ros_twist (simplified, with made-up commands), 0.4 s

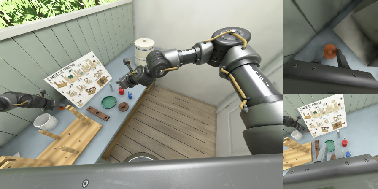R 543 111 1059, 50 65 -57, 79 -61 0, 22. L 561 641 789, 42 2 -91, 6 -100 0, 40. Base. Camera 126 -3 1447, 62 -3 -78, -4 -100 0

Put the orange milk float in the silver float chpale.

right_twist: {linear: {x: 0.000, y: 0.000, z: 0.000}, angular: {x: 0.00, y: 0.00, z: 0.00}}
right_gripper: {position: 0.022}
left_twist: {linear: {x: 0.001, y: 0.001, z: 0.000}, angular: {x: 0.00, y: 0.00, z: 0.02}}
left_gripper: {position: 0.000}
cmd_vel: {linear: {x: 0.000, y: 0.000}, angular: {z: 0.000}}
